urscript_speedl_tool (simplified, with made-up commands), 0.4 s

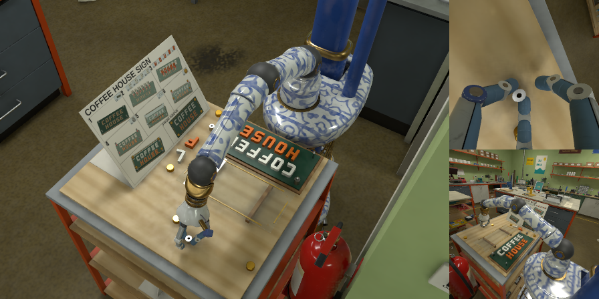R -96 1173 595, -19 94 -29, -98 -17 8, 25, tips 0 -18 147, 22 13 146, -16 10 147. Base. Camera 1209, 1 79 62, 100 -1 0

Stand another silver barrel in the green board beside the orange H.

speedl(in_tool([0.000, 0.000, 0.000, 0.00, 0.00, 0.00]), a=5)
rq_move(241)
set_thumb([0.000, 0.012, -0.005])
set_index([0.000, 0.000, 0.000])
set_middle([0.013, -0.011, -0.004])
set_base([0.000, 0.000, 0.000])
